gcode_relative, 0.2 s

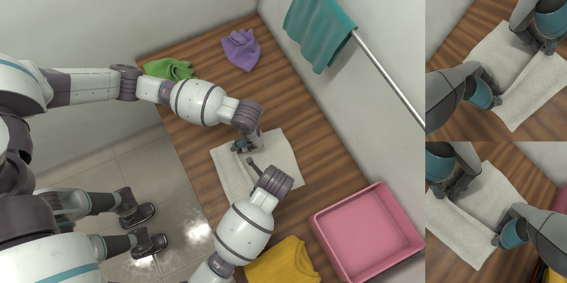R 567 -162 44, -50 -5 -86, 86 9 -50, 0, tips 21 49 154, 27 67 155, 5 61 154. L 585 20 44, -48 16 -86, -82 27 51, 0, tips 23 -45 154, 31 -65 155, 5 -59 154. Base. Camera 346 -262 1148, 14 30 -94, 90 -43 0

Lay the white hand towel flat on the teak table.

T1 G91 G1 X0.8 Y0.6 Z0.1 A0.0 B0.2 C0.0 S0.6
